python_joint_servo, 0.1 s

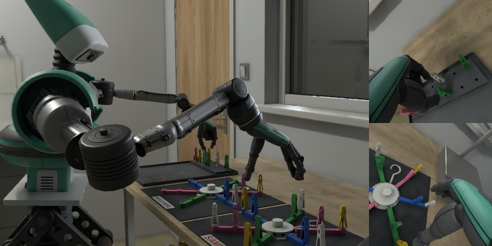R joints 61 65 -46 111 -120 79 -142, 524 -285 187, 0 0 -100, 100 0 0, 96, tips 15 -12 123, 21 106 124, 4 106 125, -13 107 122, -28 104 102. L joints 105 82 -110 84 78 -47 25, 531 541 108, 0 0 -100, -96 -28 0, 14, tips 15 -27 124, 15 -67 125, 6 -43 74, -10 -40 66, -22 -39 60. Torso joints 303. Base. Camera 187 -1243 441, 14 98 -13, 99 -14 -2
right.servo_j([1.071, 1.140, -0.799, 1.941, -2.100, 1.371, -2.473])
right.gripper.move(0.096)
right.move_thumb(0.015, -0.012, 0.123)
right.move_index(0.021, 0.106, 0.124)
right.move_middle(0.004, 0.106, 0.125)
right.move_ring(-0.013, 0.107, 0.122)
right.move_little(-0.028, 0.104, 0.102)
left.servo_j([1.837, 1.423, -1.915, 1.461, 1.360, -0.822, 0.431])
left.gripper.move(0.014)
left.move_thumb(0.015, -0.027, 0.124)
left.move_index(0.015, -0.067, 0.125)
left.move_middle(0.006, -0.043, 0.074)
left.move_ring(-0.010, -0.040, 0.066)
left.move_little(-0.022, -0.039, 0.060)
torso.move(0.303)
base.move(0.000, 0.000, 0.000)

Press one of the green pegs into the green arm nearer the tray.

left.servo_j([1.799, 1.409, -1.926, 1.448, 1.352, -0.776, 0.447])
left.gripper.move(0.013)
left.move_thumb(0.015, -0.026, 0.124)
left.move_middle(0.006, -0.043, 0.073)
left.move_little(-0.021, -0.039, 0.059)
